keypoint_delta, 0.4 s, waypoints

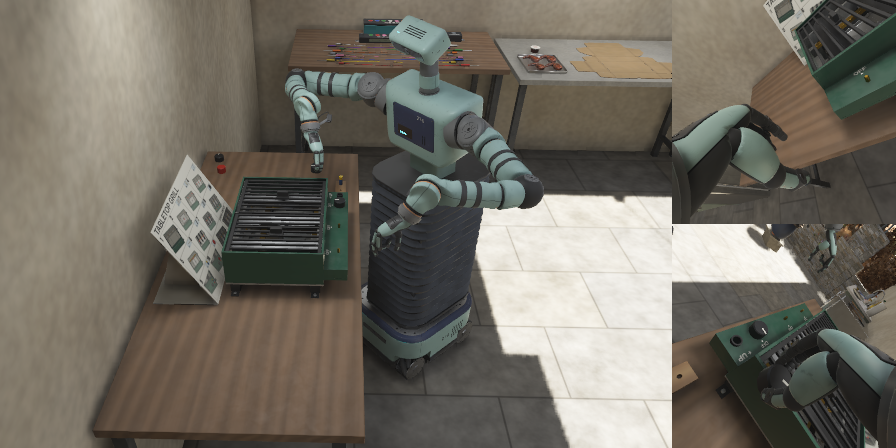R -54 979 1667, 0 100 0, 23 0 -97, 31, tips 13 17 104, 18 59 105, 3 61 105. L 145 964 1191, 0 100 0, 94 0 35, 31, tips 13 -9 105, 12 -69 106, 5 -36 62. Base. Camera 1176, 1 59 81, 100 -1 0

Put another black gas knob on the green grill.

R547493362510500485493500511t501515497i499490498m500494498 L500500499504501502496501499t500500500i500500500m500500500 B500500500
